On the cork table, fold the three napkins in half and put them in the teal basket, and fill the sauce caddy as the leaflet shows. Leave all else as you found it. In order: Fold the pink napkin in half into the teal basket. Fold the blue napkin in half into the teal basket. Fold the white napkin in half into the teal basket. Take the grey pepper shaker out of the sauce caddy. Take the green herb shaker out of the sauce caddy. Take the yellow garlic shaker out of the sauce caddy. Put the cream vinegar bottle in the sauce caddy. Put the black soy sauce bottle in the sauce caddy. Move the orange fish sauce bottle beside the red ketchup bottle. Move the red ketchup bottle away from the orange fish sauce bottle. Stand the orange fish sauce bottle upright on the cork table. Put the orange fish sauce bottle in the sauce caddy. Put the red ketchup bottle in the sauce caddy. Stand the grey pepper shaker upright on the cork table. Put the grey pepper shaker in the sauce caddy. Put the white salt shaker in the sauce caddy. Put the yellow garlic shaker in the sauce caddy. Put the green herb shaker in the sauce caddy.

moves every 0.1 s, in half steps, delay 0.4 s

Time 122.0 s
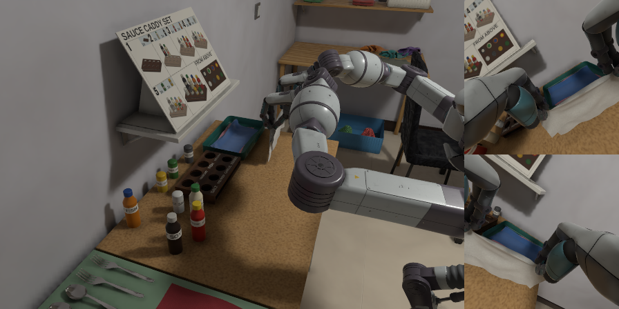C532 R557650583477597509410476535000t521540652i530555652m506554651e697633609 L539649539477597509590524465000t521460651i531445652m507446651e550624413

hold
hold
R497498503501500501500 L497498503
R493496507502500504500 L493496505500500503500
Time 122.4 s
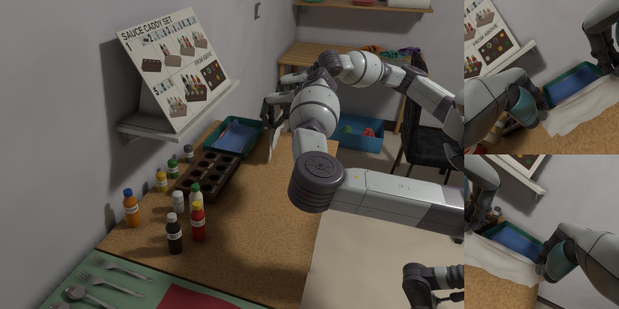C532 R557650583477597509410476535000t521540652i530555652m506554651e697633609 L539649539477597509590524465000t521460651i531445652m507446651e550624413

R486494512502500507500 L488492511502500507500
R482494516503500508500 L482488516505500510500
R477492522505500510500 L480486522506500511500
R474488525505500513500 L476484524505500513500
R474486525505500513500 L473484524505500513500e505488515
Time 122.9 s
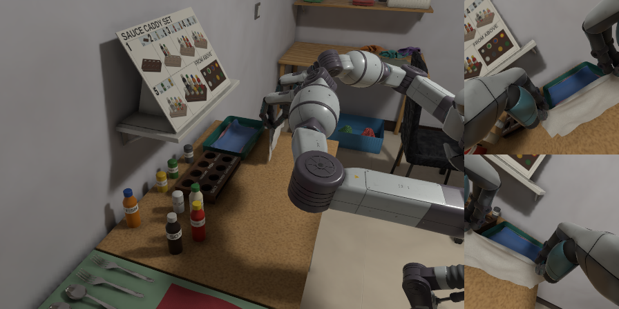C532 R555649584475596510410473535000t521539652i530555652m506554651e697633609 L538649540475596509590526465000t521460651i531445652m507446651e551624414

R474486525505500515500 L472482525505500513500e505486513
R472488525505500515500 L473482524506500514500
R472490525505500513500 L473486524506502514500
R470492524505500513500 L470490524505502513500
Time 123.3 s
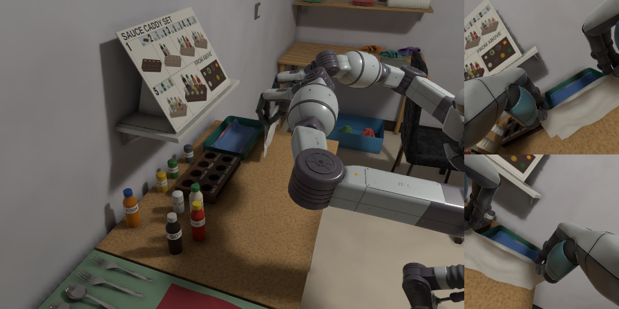C532 R551647589469594512412467534000t521539652i530555652m506554651e696634609 L534646545469594512588534466000t521460651i531445652m507446651e551623416

R469494523505502513500 L467492521505500510500
R467498519505500510500 L467496519503500508500
R464500516502500507500 L464500516505500507500e502500510
R462506515502500507500 L462504515505500507500e500502503
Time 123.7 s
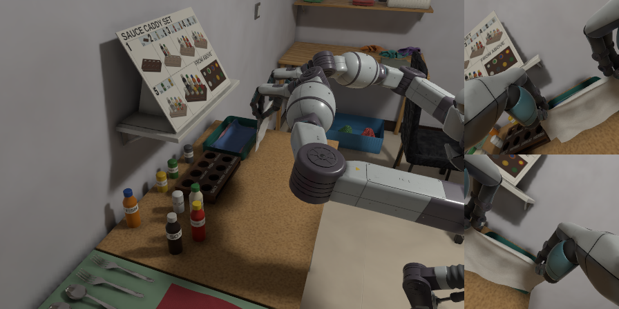C532 R544644595460590516416457533000t521539652i530555652m506554651e695635609 L527642550460590516584543467000t521460651i531445652m507446651e552622419

R464510513e479502497 L464506513503500506500e500504506
R472518510 L474514511
R482522508 L482520508
R492540503500500497500 L492534503500500497500
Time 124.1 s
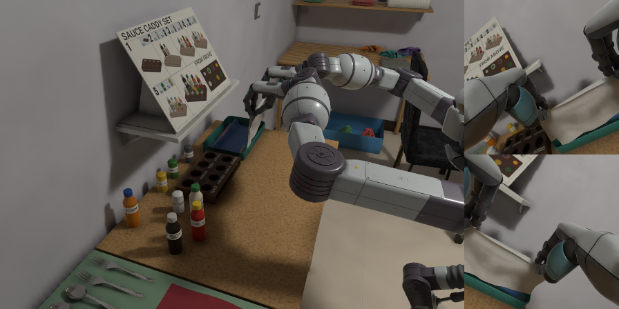C532 R537644598455588517418452532000t521539652i530555652m506554651e690637609 L520641554456588517582548468000t520460651i531445652m507446651e552622421

R494540503 L493536502
R489538503500500497500 L489534503500500497500
R483534506 L482532505499500499500e500510503
R476526508 L478526510
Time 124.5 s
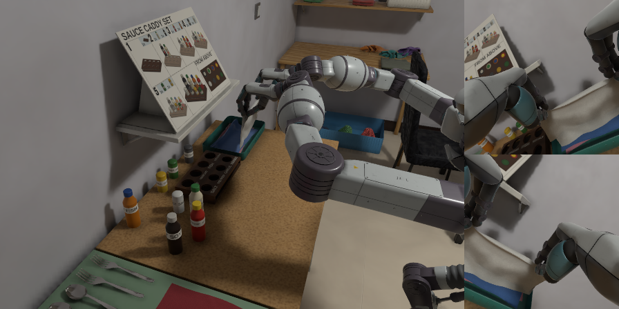C532 R532649600455587518419452532000t521539652i530555652m506554651e687638608 L515646556455587518581549468000t520460651i531445652m507446651e552625422

R476520508 L478520510
R482514508 L482512508
R490510505 L489508503
hold
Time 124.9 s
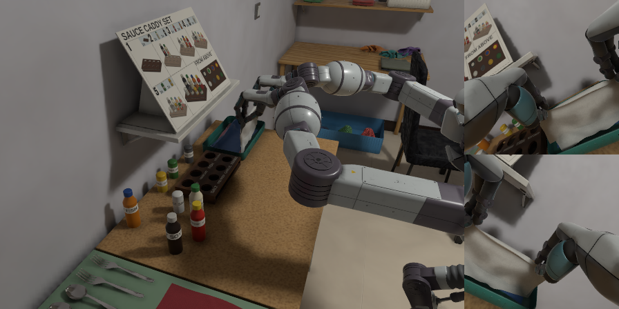C532 R529656601456588517418453532000t521539652i530555652m506554651e685640608 L512652557456588517582547468000t520460651i531445652m507446651e552628423

R500500500 L499500499
hold
hold
L500502500
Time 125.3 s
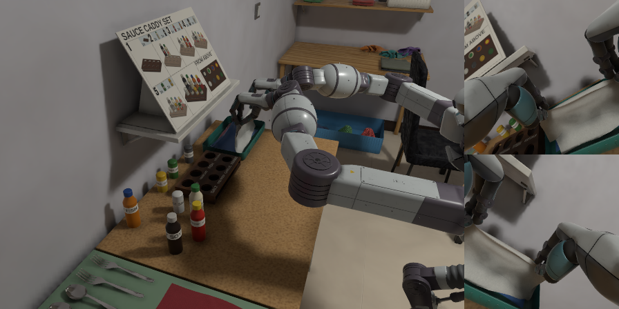C532 R526658602456588517418453532000t521539652i530555652m506554651e683641607 L509654558456588517582547468000t520460651i531445652m507446651e553629424

hold
hold
hold
hold
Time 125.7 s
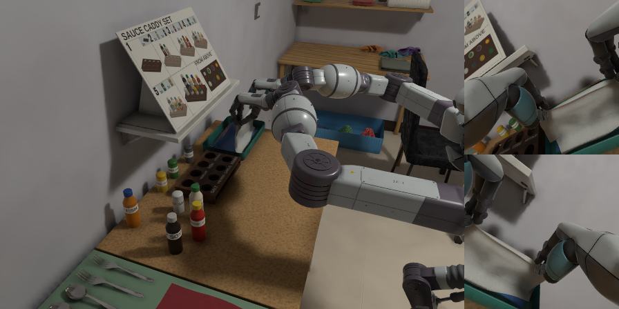C532 R526658602456588517418453532000t521539652i530555652m506554651e683641607 L509654558456588517582547468000t520460651i531445652m507446651e553629424

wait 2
R501502499499500499500 L503502500
R504504498 L506506497500500497500
R506506497500500497500 L508508497498500496500
R508508497498500496500 L510508495498500496500
R510508495498500496500 L513510495498500496500
R510510498498500496500 L513512495498500496500
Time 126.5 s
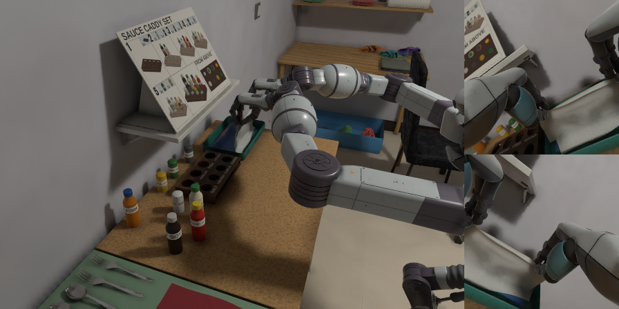C532 R527659602457588517418453532000t521539652i530555652m506554651e683641607 L510655558457589517583546468000t520460651i531445652m507446651e552630423

R507510498498500496500 L510514498498500496500
R504510498498500496500 L507516498498500496500
R501512499498500496500 L504516498e500500500
R501512499498500496500 L503514497498500496500
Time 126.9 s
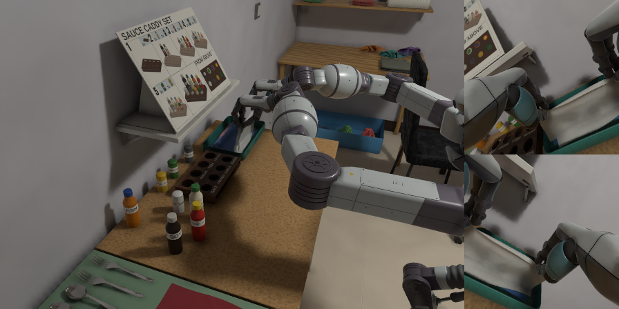C532 R529661601459590516416456533000t521539652i530555652m506554651e684641607 L512657557459590516584544467000t520460651i531445652m507446651e552631423

R500510500 L501512499
R500506500499500499500 L501512499
R500504500
L500502500
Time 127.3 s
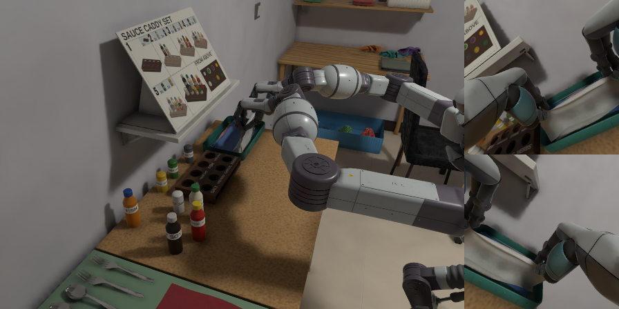C532 R529663601461591515415458533000t521540652i530555652m506554651e684641607 L513660556461591515585542467000t520460651i531445652m507446651e552631423

hold
hold
hold
hold
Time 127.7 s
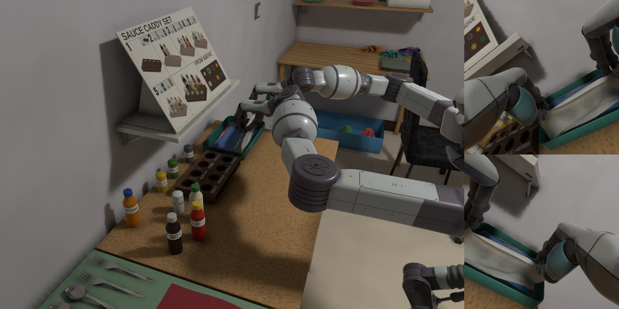C532 R529664601462591515415459533000t521540652i530555652m506554651e684641607 L513662556462591515585541467000t520460651i531445652m507446651e552632423

hold
hold
hold
hold
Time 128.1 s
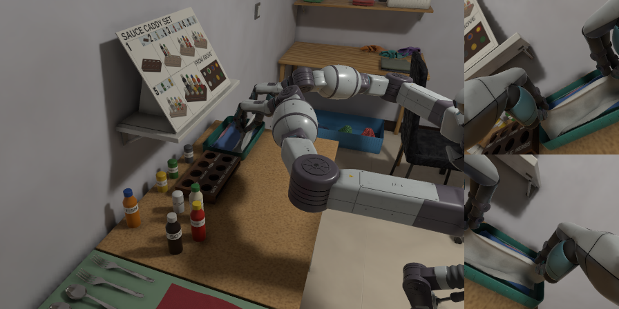C532 R529664601462591515415459533000t521540652i530555652m506554651e684641607 L513662556462591515585541467000t520460651i531445652m507446651e552632423

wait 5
R497500500 L499502501499500499500
R493500502 L494502503
R487500505500500497500 L489502503
R482500508 L485502505500500497500
R476500508498500496500 L481504507
R474500508498500496500 L478504510498500496500
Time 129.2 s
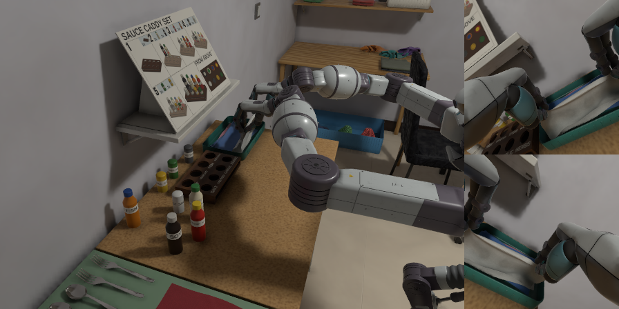C532 R528664601462591515415459533000t521540652i530555652m506554651e683641607 L513662557463592514585540467000t520460651i531445652m507446651e552632423

R474502511498500496500 L478508510498500496500
R475506510498500496500 L476508511498500496500
R475508510498500496500 L476514508498500496500e503498511
R476512508498500496500 L476514508498500496500
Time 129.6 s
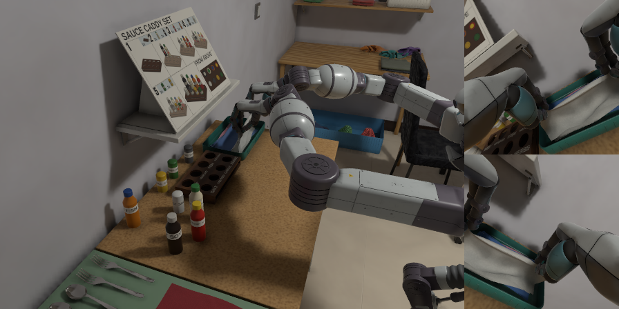C532 R524664603465592514414462534000t521540652i530555652m506554651e678641606 L509663558464592514586538466000t520460651i531445652m507446651e553633425

R478514510500500494500e471494493 L478516507498500496500
R478516510500500494500e474494493 L479516508498502493500
R478516507498500496500 L479518508
R479518508497502494500 L478516510498500496500
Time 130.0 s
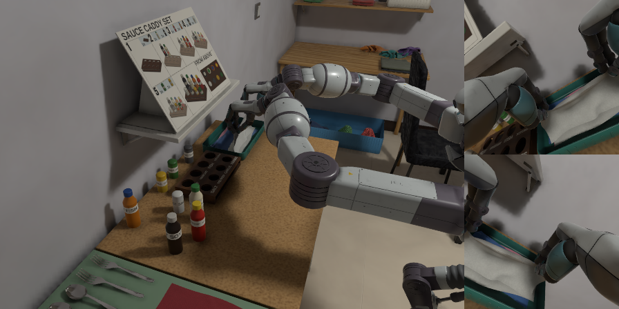C532 R519666605468594512412466534000t521540652i530555652m506554651e672641605 L504665560468594512588534466000t520460651i531445652m507446651e554633427

R481520507497502494500 L481522509497500494500
R479520508498500493500 L482520508498500493500
R482522508498500493500 L482522505498500493500
R481520507497500494500 L482520505497500494500
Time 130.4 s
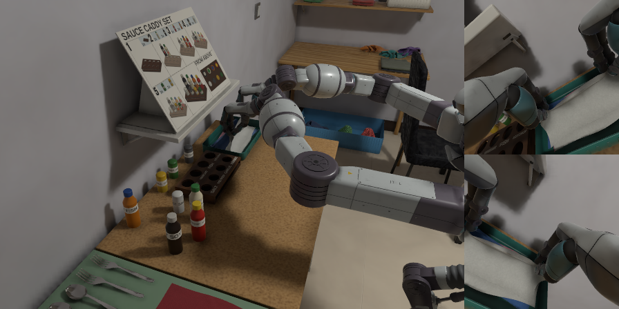C532 R514669606472595511411470535000t521540652i530555652m506554651e667640603 L500669562472595511589530465000t520460651i531445652m507446651e554635430

R483522506497500494500 L483522506497500494500
R485522508498500493500 L483522506498500496500
R485522505 L486520506498500496500
R486518504498500496500 L487516505498500496500
